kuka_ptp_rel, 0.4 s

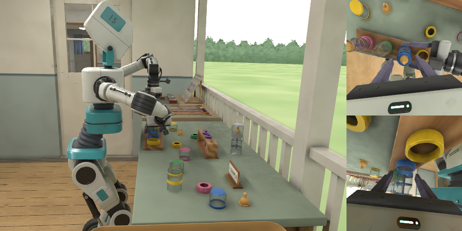R joints 84 67 -108 129 -58 32 118, 313 -58 66, -5 82 -57, -100 -6 0, 78. L joints 114 3 -95 104 113 -81 110, 311 -57 154, 0 0 -100, 21 -98 0, 78. Torso joints 327. Base. Camera 24 -1574 493, 25 94 -21, 97 -25 2

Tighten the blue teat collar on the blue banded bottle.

L: PTP_REL {A1 -1.53, A2 -0.34, A3 -1.60, A4 0.72, A5 -1.97, A6 1.62, A7 0.69}
